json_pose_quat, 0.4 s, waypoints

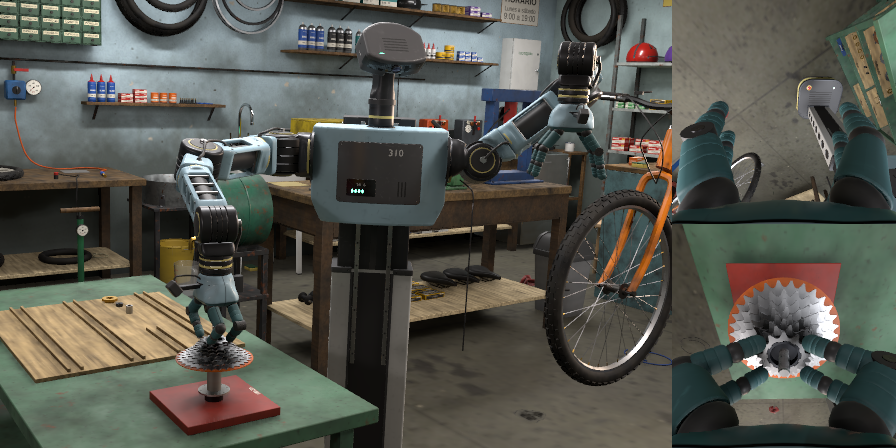R 584 -296 124, -1 0 -100, -81 -58 0, 31, tips 19 -23 109, 19 24 110, -19 24 110, -19 -24 110. L 353 369 444, 0 0 -100, 0 -100 0, 112, tips 19 66 131, 19 -66 131, -19 -66 131, -19 66 131. Base. Camera 1946 -57 595, -98 -2 -17, -3 100 4
{"right": {"position": [0.584, -0.296, 0.124], "rotation": [0.000, 0.889, -0.457, -0.004], "gripper": 0.031, "thumb": [0.019, -0.023, 0.109], "index": [0.019, 0.024, 0.110], "middle": [-0.019, 0.024, 0.110], "ring": [-0.019, -0.024, 0.110]}, "left": {"position": [0.353, 0.369, 0.444], "rotation": [0.001, 1.000, 0.000, -0.001], "gripper": 0.112, "thumb": [0.019, 0.066, 0.131], "index": [0.019, -0.066, 0.131], "middle": [-0.019, -0.066, 0.131], "ring": [-0.019, 0.066, 0.131]}, "base": [0.000, 0.000, 0.000]}

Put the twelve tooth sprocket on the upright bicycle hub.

{"right": {"position": [0.584, -0.296, 0.123], "gripper": 0.038, "thumb": [0.019, -0.027, 0.112], "index": [0.019, 0.028, 0.112], "middle": [-0.019, 0.028, 0.112], "ring": [-0.019, -0.028, 0.112]}, "left": {"rotation": [0.001, 1.000, 0.000, -0.002]}}
